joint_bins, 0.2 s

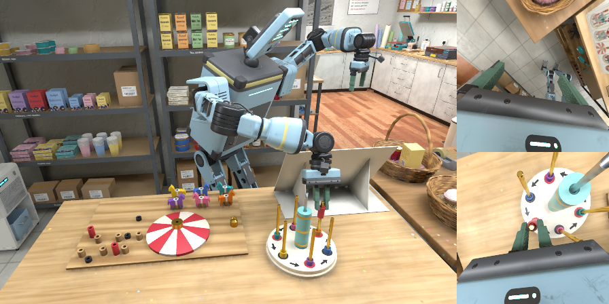R joints -60 146 69 82 -107 76 95, 633 -278 146, 30 -28 -91, -67 -74 1, 19. L joints 8 123 26 102 123 -90 25, 422 418 380, 0 0 -100, 0 -100 0, 110. Torso joints 437. Base. Camera 966 -1044 727, -63 64 -44, 72 69 -2

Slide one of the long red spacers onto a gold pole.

115 129 132 123 118 123 130 1 128 128 128 128 128 128 128 255 128 128 128 128
